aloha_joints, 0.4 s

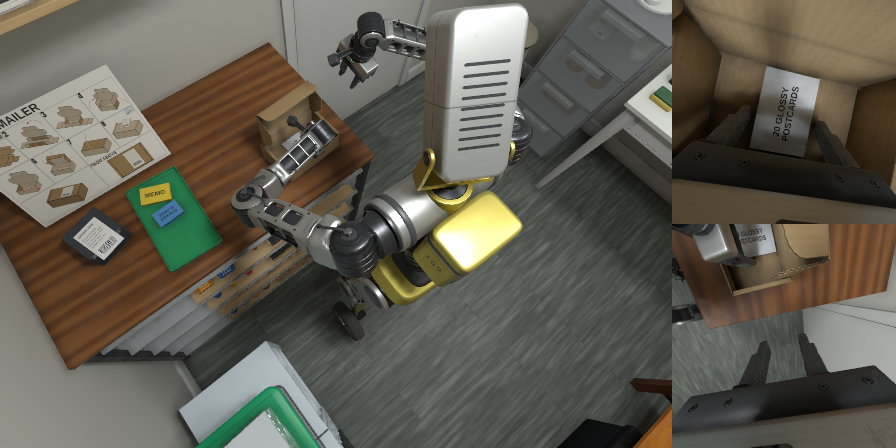R joints 77 31 -62 99 68 -103 -37, 501 -120 1078, 26 3 -97, 96 11 26, 40. L joints 64 24 -88 98 40 -82 85, 481 62 881, 42 4 -91, 11 -99 0, 89. Torso joints 473. Base. Camera -73 398 1921, 25 -24 -94, -59 -80 5
[1.117, 0.416, -1.538, 1.713, 0.706, -1.425, 1.476, 0.81, 1.338, 0.534, -1.085, 1.720, 1.194, -1.801, -0.650, 0.36, 0.473, 0.000, 0.000, 0.000]

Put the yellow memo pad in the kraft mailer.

[1.228, 0.506, -1.456, 1.929, 0.839, -1.591, 1.497, 0.81, 1.335, 0.534, -1.087, 1.721, 1.191, -1.799, -0.650, 0.36, 0.474, 0.000, 0.000, 0.000]
